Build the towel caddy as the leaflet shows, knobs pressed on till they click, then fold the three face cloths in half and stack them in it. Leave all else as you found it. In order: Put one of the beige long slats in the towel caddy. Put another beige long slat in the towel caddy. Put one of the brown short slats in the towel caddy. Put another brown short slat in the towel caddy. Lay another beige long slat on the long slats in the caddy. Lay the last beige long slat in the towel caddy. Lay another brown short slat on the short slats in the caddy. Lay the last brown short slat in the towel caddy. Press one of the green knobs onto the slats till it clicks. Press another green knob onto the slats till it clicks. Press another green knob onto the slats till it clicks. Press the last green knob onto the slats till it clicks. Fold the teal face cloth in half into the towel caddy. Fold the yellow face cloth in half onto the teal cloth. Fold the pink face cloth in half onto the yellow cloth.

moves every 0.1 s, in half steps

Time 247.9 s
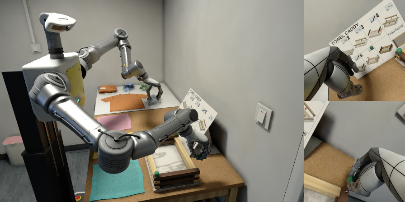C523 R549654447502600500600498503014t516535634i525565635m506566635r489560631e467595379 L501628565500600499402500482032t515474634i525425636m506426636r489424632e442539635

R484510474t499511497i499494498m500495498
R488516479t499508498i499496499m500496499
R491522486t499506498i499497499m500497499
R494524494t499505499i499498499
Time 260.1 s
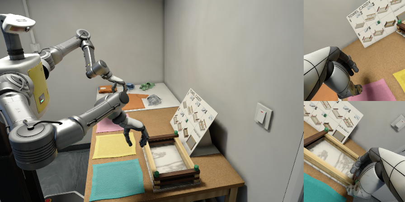C523 R477636451500600500598500519032t515527634i525574635m506575636r489575631e416578365 L442629583500600499406500467032t515474634i525425636m506426636r489424632e373539642

hold
hold
hold
hold
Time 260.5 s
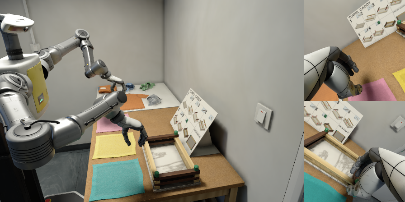C523 R476636450500600500598500519032t515527634i525574635m506575636r489575631e416577365 L441628583500600499406500467032t515474634i525425636m506426636r489424632e372539642

R499504496t500499500i500502500m500501500r500502500 L502504489t500501500i500499500m500498500r500499500
R493506492t499496500i500505500m500505500r500505500 L503506473t499505500i500495500m500495500r500495500
R488508485t499492500i500508500m500508500r500508500 L504508458500502500500t499508500i500492500m500491500r500492500
R488512483t498490500i500510500m500510500r500510500 L507512447500504500500t498510500i500490500m500490500r500490500
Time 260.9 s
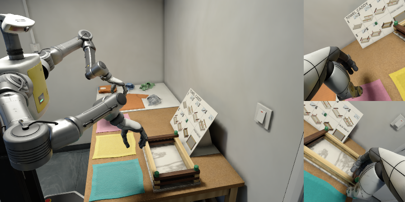C523 R475637448500600500598500519044t514521634i525581635m506581636r489581632e415577364 L442630577500600499405500468044t514479634i525419636m506419636r489418632e377540640

R487516481 L511516435500504500500t499507500e574514463
R486518479 L512520426500504500500e585516451
R484520474 L513522417500504500500e589520445
R482522472 L514524412500504500500e589526439
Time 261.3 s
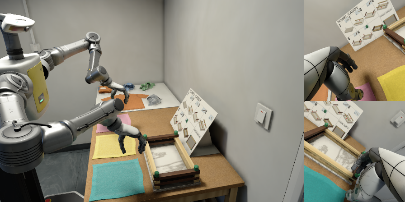C523 R472642444500600500598500519054t513516634i525586635m506586636r489587631e411576361 L445635561500600499404500470055t513484634i525414636m506414636r489413632e394544631

R479526469 L514524412499504498500e584530432
R477528470 L514524412499506498500e577530430
R476530468 L514524412e573528425
R476532468 L514524414500504500500e568526423
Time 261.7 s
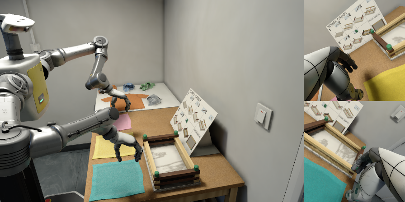C523 R468648437500600500598500519055t513516634i525586635m506586636r489587631e405575357 L449640543500600500404500473055t513485634i525414636m506414636r489413632e410549617

R474534469 L514524414500504500500e562526423
R474534473 L514524414500506500500e555528421
R473536478 L514522414e549532421
R472538480 L514522414499504498500e544532419
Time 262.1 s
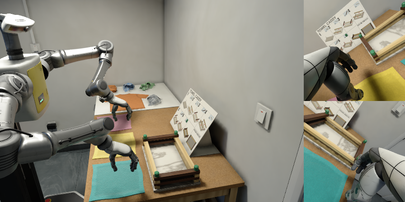C523 R463656431500600500598500519055t513516634i525586635m506586636r489587631e399575354 L452645525499600500403500476055t513485634i525414636m506414636r489413632e422555601

R472538487 L514524414499506498500e539530423
R474538492 L514522414e534528422
R477536495 L513524415500506500500e530528422
R480534497e498514501 L508526414e525532419
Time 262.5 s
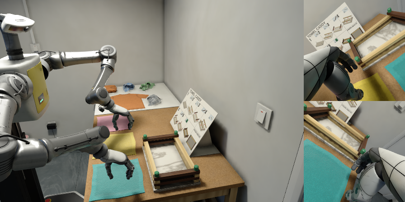C523 R459664429500600500598500519055t513516634i525586635m506586636r489587631e396577353 L455651506499600501402500480055t513485634i525414636m506414636r489413632e429560584

R485530499e496522501 L500532415497504499500e522538422
R487526500 L492536418e514542425
R489526500 L480542426499502498500e510550425
R492524501 L472546432e505548430
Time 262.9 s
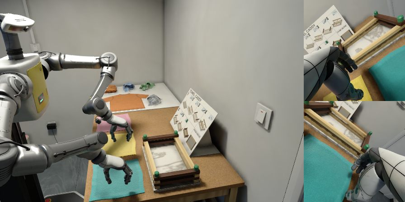C523 R457669429500600500598500519055t513516634i525586635m506586636r489587631e395581353 L454658491500600500402500481055t513485634i525414636m506414636r489413632e432569567

R492524501 L467548444e501548436
R492522501 L470546456
R494524502 L474544469
R494524502 L481542477
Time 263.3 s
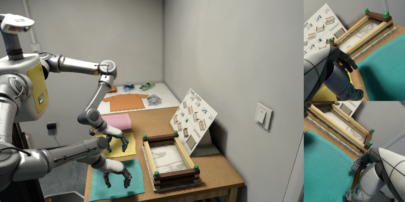C523 R456676429500600500598500519055t513516634i525586635m506586636r489587631e395585354 L448669481500600500402500481055t513485634i525414636m506414636r489413632e432578556

R496524501 L486542484
R496522501 L490540489e493530481
R496520501 L491542493e493528481
R498516501 L494540496
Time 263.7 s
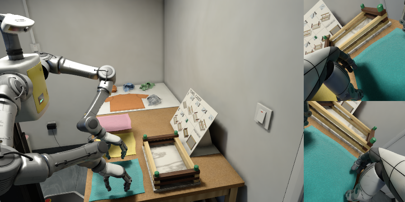C523 R455680429500600500598500519055t513516634i525586635m506586636r489587631e395589354 L446678478500600500402500482055t513485634i525414636m506414636r489413632e431585552

R498514501 L495534498
R499508503 L499524503
R497504503 L497512503
hold
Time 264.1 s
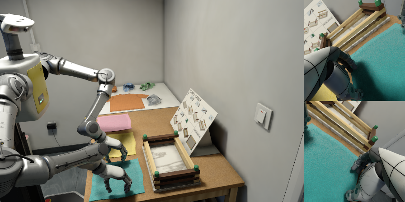C523 R455683429500600500598500519055t513516634i525586635m506586636r489587631e395591355 L446682478500600500402500482055t513485634i525414636m506414636r489413632e429589551

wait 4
R499496503
L498498501
hold
hold
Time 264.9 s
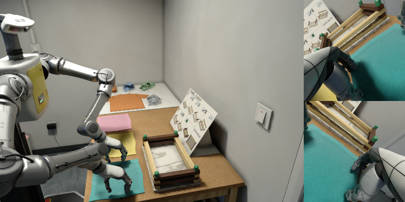C523 R455682429500600500598500519055t513516634i525586635m506586636r489587631e395591355 L446682478500600500402500482055t513485634i525414636m506414636r489413632e429589551

R498502501 L498502501
R496508501 L496508501
R496510501 L496510501
R496510501499500498500 L497510503
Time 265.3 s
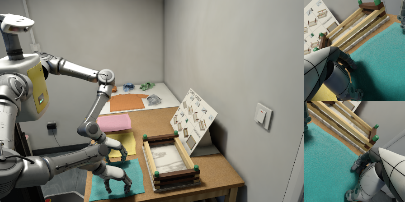C523 R455684429500600500598500519055t513516634i525586635m506586636r489587631e394592355 L446684478500600500402500482055t513485634i525414636m506414636r489413632e429591551

R496510501 L497510503499500498500
R496510501 L496510501
R496508501499502498500 L496510501
R496508501 L497508503
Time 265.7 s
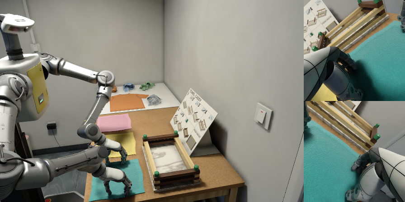C523 R455686429501600500598499519055t513516634i525586635m506586636r489587631e394594356 L446686478501600500402501482055t513485634i525414636m506414636r489413632e428593550

L499504503
hold
R498500501
hold
Rt501504500i500498500m500498500r500498500 Lt500497500i500502500m500502500r500502500
Rt501507500i500495500m500495500r500495500 L496502501t501494500i500505500m500505500r500505500
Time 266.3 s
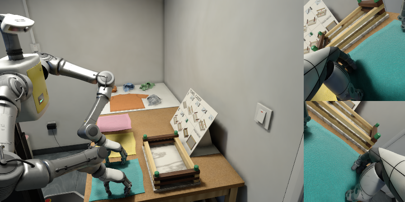C523 R455687429501600500598499518054t513516634i525586635m506586635r489587631e394595356 L446687478501600500402501482055t513485634i525414636m506414635r489413632e428593550

R498500501 Lr500505500e501496496
Ri500495500m500495500r500495500 Lt501495500i500505500m500505500r500505500
Rt501505500i500495500m500495500r500495500 Lt501495500i500505500m500506500r500506500
Rt501505500i500495500m500494500r500495500 L498502501500500500500t501495500i500506500m500506500r500506500
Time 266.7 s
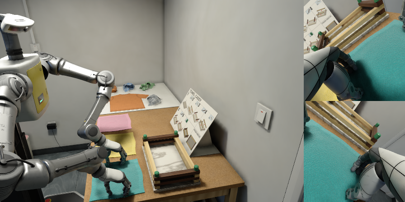C523 R455687429501600500598499518046t513519635i525580635m506582636r489580631e394595356 L446687478501600500402501482048t513482634i525418636m507417636r489420632e428592550

Ri500495500r500495500 Li500506500r500506500
Rt501507499i500495500m500494499r500495500 Lt501495500i500506500m500506500r500506500
Ri500495500m500494499r500495500 Lt501494500i500507500m500506500r500506500
Rt501507500i500495500m500494500r500495500 Li500507499m500507499r500506500
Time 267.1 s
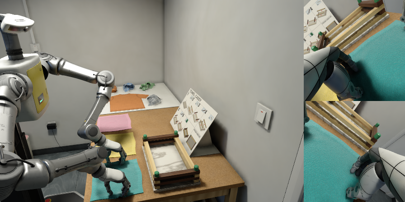C523 R455687429501600500598499518036t514523634i525574635m507576635r489574631e394595356 L446687478501600500402501482042t514480635i525423636m507421636r489428632e428592550

Ri500495500m500495500r500495500 Lt501493499i500508499m500507499r500506500
R498500501t501505500i500494500m500495500r500495500 Lt501492499i500508499m500507499r500506500
Rt501508500i500494500m500494500r500495500 Lm500506500r500506500
Ri500494500m500494500r500494500 Li500506500m500506500r500506500
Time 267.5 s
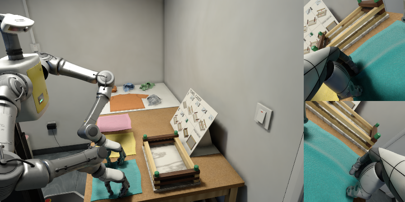C523 R455687429501600500598499518029t514525635i525569636m507571636r489568632e394595356 L446687478501600500402501482031t514475634i525429636m507428636r489435632e428592550

Rt501504499i500493499m500494499r500494500 Lt501495500i499506500m500506500r500506499
Ri499493499m500493499r500494500 Lt501495500i499507499m500506499r500506499
Ri499493500m500494500r500494500 Lt501495500i499506499m500507499r500506500
Rm500495500r500494500 Lt501494500i500502499m500506499r500505500
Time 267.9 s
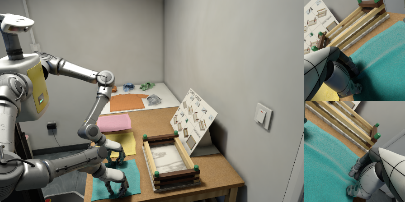C523 R455687429501600500598499518022t514526635i525563636m507565635r489561632e394595356 L446687478502600500402502482023t515472634i525433636m507433636r489442631e429592550

Ri500493500m500494500r500494500 Lt501493500m500505500r500505500
Ri500492499m500494500r500494500 Lt501493500m499505500r500505500
Ri500496499m500494500r500495499 Lt501492499m499505500
Rm500494499 Lt502491499m500506499
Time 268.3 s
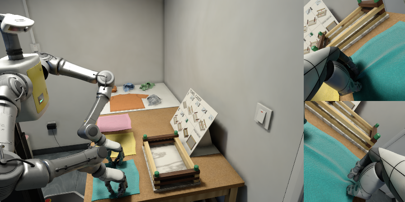C523 R455687429501600500598499518014t515527634i525556636m507558636r489553632e394595356 L446687478501600500402501482016t515468635i525434635m506438636r489448632e429592550

Rm500493499 Lt502491499m500507499
R497502499500500500500t501507499i499497499m499497498r500499500 Lt501492499m500502499
Rt502515497i498492497m499496497 Lt501492498i499503500m500503499r500495500
R496502499t502523494i497488495m499494496 Lt502484495i499508498m499506497
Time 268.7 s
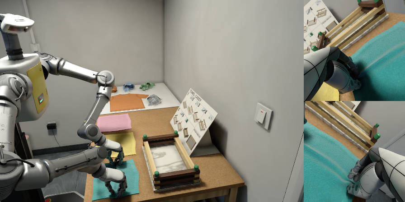C523 R455687429501600500598498518009t515530634i525555635m506556635r489551631e394595356 L446687478501600500402501482011t516464635i525434635m507439636r489448632e429592550

Rt502524493i497487495m500493497 Lt503476491i498512496m499509496
Rt502521494 Lt502477491i499511496
Rt502520494m499492497 Lt502481492
Rt502521493i498487495m499491496 Lt502481493m500509496
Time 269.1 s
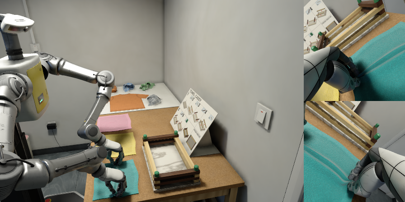C523 R455687429501600501598499518004t516534634i523553635m506555636r489551631e394594356 L446687478501600500402501482004t517458633i525437635m506439636r489444632e428592550

Rt502522493 Lt502482493
Rt502522493 Lt502482493
Rt502523492i498487494m499491496 Lt502482493
Rt502523492 Lt502482493
Rt502523492 Lt502482493
Rt502523492m499491496 Lt502482493
Rt502523492 Lt502482493
Rt502523493 Lt502482493
Rt502523492 Lt502482493
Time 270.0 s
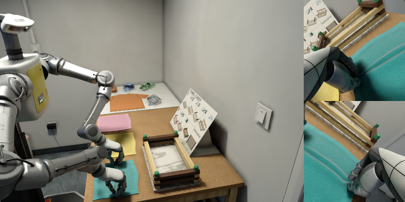C523 R455686429501600501598498518003t516534634i523552635m506554636r489551631e394594356 L446687478501600500402501482003t517458633i525437635m507439636r489444632e428592550

Rt502524492 Lt502482493
Rt502524492 Lt502482493
Rt502524492 Lt502482493
Rt502524492 Lt502482493
Rt502524492 Lt502482493
Rt502524492 Lt502482493
Rt502524492 Lt502482493
Rt502524492 Lt502482493
Rt502524492 Lt502482493
Rt502524492 Lt502482493
Rt502524492 Lt502482493
Rt502524492 Lt502482493
Rt502524492 L496502501t502482493
R497502499t502524492 L496500501t502482493
R497498499t502524492 L496496501t502482493
R497494499t502523492 L496492501t502482493
R497488499t502523492 L496486501t502482493
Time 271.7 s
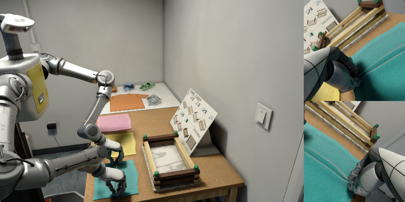C523 R455686429501600500598499518003t516534634i523552635m506554636r489551631e394594355 L446686478501600500402501482003t517458633i525438635m507439636r489444632e429592550

R497484499t502523492 L499482503t502482493
R498480501t502523492 L499480503t502482493
R498478501498498501500t502523492 L497478503t502482493
R498478501t502523492 L497478503501502502500t502482493
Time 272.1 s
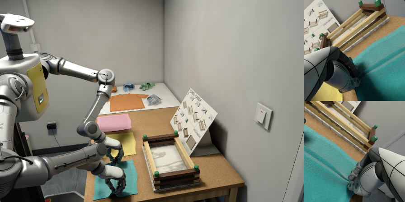C523 R455683429501600500598499518003t516534634i523553635m506553636r489551631e394591355 L446682478501600500402501482003t517458633i525438635m507439636r489443632e429590551

R498480501499500503500t502523492 L498480501t502482493
R498482501t502523492 L498482501t502482493
R499482498t502523492 L497482503t502482493e504484499
R497486499t502523492 L497484503t502482493
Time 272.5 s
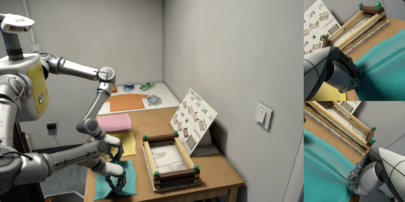C523 R455679429500600500598500518003t516534634i523553635m506553636r489551631e394588354 L446679478500600500402500482003t517458633i525438635m507439636r489443632e430587552

R498490501t502523492 Lt502482493
Rt502523492 Lt502482493
Rt502523492 Lt502482493
Rt502523492 Lt502482493
Rt502523492 Lt502482493
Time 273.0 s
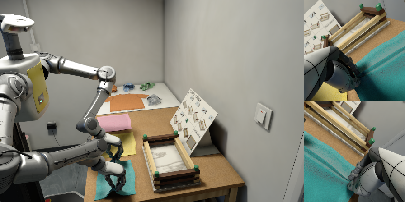C523 R455678429500600500598500518003t516534634i523553635m506553636r489551631e395587354 L446678478500600500402500482003t517458633i525438635m507439636r489443632e430586552

R498492501t502523492 L499492503t502482493
R498484501t502523492 L499484503t502482493
R499476503t502523492 L496476501t502482493
R499472503t502523492 L496472501t502482493
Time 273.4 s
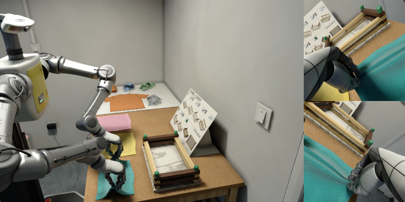C523 R455675429500600500598500518003t516534634i523553635m506553636r489551631e395586354 L445674478500600500402500482003t517458633i525438635m507439636r489443632e431584552

R499468503t502523492 L498468501t502482493
R501464502t502523492 L498466501t502482493
R501460502t502523492 L496462501t502482493e505472502
R501458502t502523492 L497460503500498500500t502482493e506468504
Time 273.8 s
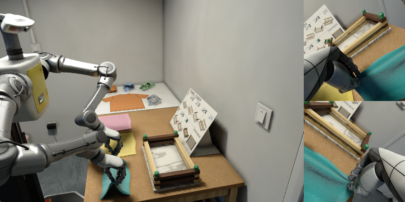C523 R456669429500600500598500518003t516534634i523553635m506553636r489551631e395581353 L445668478500600500402500482003t517458633i525438635m507439636r489443632e432580553

R499458503t502523492 L497458503t502482493e505470502
R499458503t502523492 L498458501t502482493e504474505
R501458502t502523492 L499458503t502482493e503474503
R504458505t502523492 L502458506t502482493e503472509
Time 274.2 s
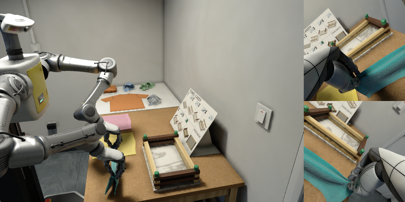C523 R456660429500600499598500518003t516534634i523553635m506553636r489551631e395575352 L446660478500600500402500482003t517458633i525438635m507439636r489443632e433574554

R507460508t502523492 L505460509t502482493e503472514
R513462512t502523492 L511462513t502482493e502472518
R519466519t502523492 L517466519t502482493m499510496e502470523
R525470523t502523492 L525470523t502482493
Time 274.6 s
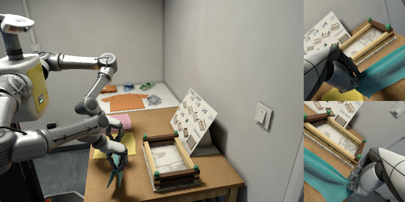C523 R459653431500600500598500518003t516534634i523553635m506553636r489551631e397572353 L448653480500600500402500482003t517458633i525438635m507439636r489443632e433568558

R531472527t502523492 L531474527t502482493r500501500
R533476529t502523492 L531478529t502481493i498510497
R531478529502500499500t502523492 L531480529498500501500t502481493
R531478527t502523492 L531478529t502481493
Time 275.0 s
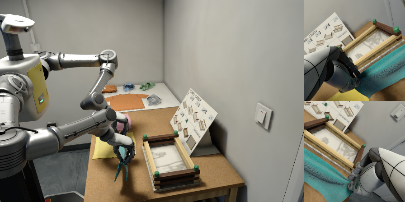C523 R467648437500600500598500518003t516534634i523553635m506553636r489551631e403575356 L456648486500600499402500482003t517458634i525438635m506440637r489444632e433564564

R528480526t502523492 L529480528t502480492m500510495r500501499
R526482525t502523492 L526482525t502480492
R522484522t502523492 L522484522t502480492i499510496e497482516
R520484521t502523492 L519484519t502480492r500501500
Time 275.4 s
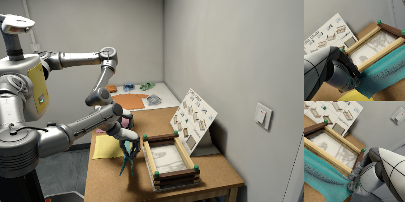C523 R472644442500600500598500518003t516534634i523553635m506553636r489551631e408578360 L462644491500600499402500482003t517458634i525438635m507440637r489444631e432561569

R517486517t502523492 L514486516t502480492
R515486514t502523492 L512488515t502480492i498510496
R510490511t502523492 L511492513t502480492
R506492511t502523492 L508494510t502480492
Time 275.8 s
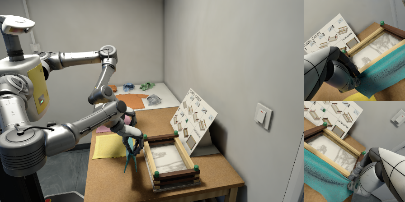C523 R476642445500600500598500518003t516534634i523553635m506553636r489551631e412579362 L465642494500600499402500482003t517458634i524438635m507440637r489445632e432559572

R502496506t502523492 L502496506t502480492
Rt502523492 Lt502480492
R498498501t502523492 Lt502480492
Rt502523492 Lt502480492
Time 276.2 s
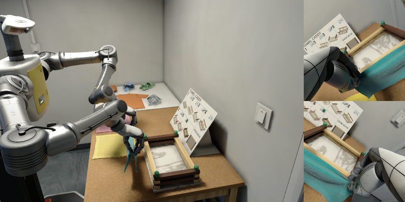C523 R476642445500600500598500518003t516534634i523553635m506553636r489551631e412579362 L465642494500600499402500482003t517458634i524438635m507440637r489445632e432559573

Rt502523492 L499498503t502480492
Rt502523492 Lt502480492
Rt502523492 Lt502480492
Rt502523492 Lt502480492
